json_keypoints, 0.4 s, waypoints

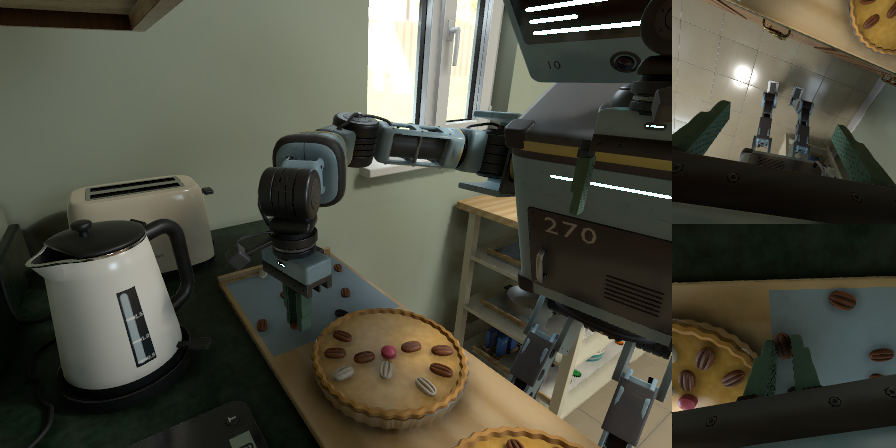R 612 -241 53, -1 -1 -100, 7 -100 1, 17. L 339 82 251, 0 0 -100, 0 -100 0, 110. Base. Camera 874 186 413, -58 -73 -37, -78 63 -1
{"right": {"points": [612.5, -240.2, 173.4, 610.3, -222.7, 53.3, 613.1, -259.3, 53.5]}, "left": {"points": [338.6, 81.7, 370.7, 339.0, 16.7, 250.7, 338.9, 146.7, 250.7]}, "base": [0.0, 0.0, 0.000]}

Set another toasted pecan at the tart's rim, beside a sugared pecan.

{"right": {"points": [616.7, -153.9, 198.6, 614.0, -145.4, 78.5, 618.5, -164.9, 78.7]}, "left": {"points": [338.8, 82.4, 370.6, 339.2, 17.4, 250.7, 339.1, 147.4, 250.6]}, "base": [0.0, -0.2, 0.000]}
